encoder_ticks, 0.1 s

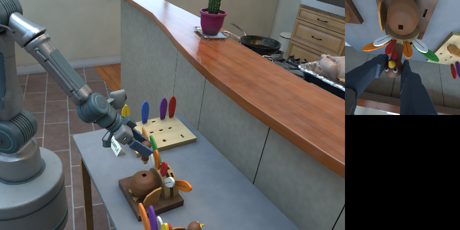R joints 75 -2 141 89 23 -109, 245 -411 234, 54 -47 -70, 70 72 5, 35. Torso joints 49. Base. Camera -542 -868 912, 78 36 -52, 47 -88 9
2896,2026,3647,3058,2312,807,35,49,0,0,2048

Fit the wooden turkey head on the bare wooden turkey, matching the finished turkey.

2889,2051,3670,3209,2288,680,0,49,0,0,2048
